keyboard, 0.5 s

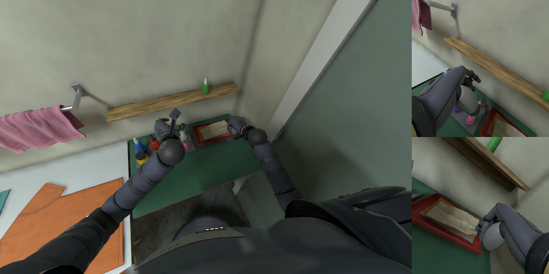R 126 576 479, -19 91 37, -27 -41 87, 0, tips 21 44 80, 18 48 124, 6 44 74, -10 40 66, -23 39 59. L -132 429 391, 29 55 78, 94 0 -35, 40, tips 15 -9 124, 15 -84 125, 6 -44 74, -10 -41 66, -22 -39 59. Base. Camera 652, 0 81 59, 100 0 0

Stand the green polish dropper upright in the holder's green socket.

L> d54 r39 w59 e5 x1
